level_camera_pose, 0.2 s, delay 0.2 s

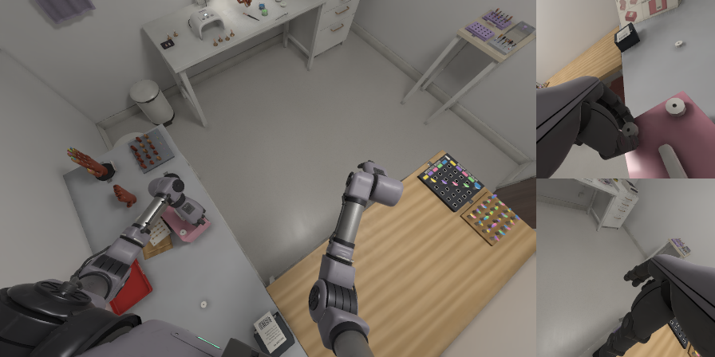R 337 737 279, 0 100 0, 38 0 93, 96, tips 15 -12 123, 26 105 124, 5 106 125, -16 106 122, -40 102 103. L -307 917 166, 0 100 0, -77 0 63, 17, tips 15 -27 124, 22 -59 126, 5 -59 125, -11 -40 63, -27 -38 57. Base. Camera 1052, 0 93 36, 100 0 0
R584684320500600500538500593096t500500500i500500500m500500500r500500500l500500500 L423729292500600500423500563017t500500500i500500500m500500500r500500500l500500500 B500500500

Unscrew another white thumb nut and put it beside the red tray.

L423729292500600500400500499001t502486496i499510496m500506497r500499495l500499497
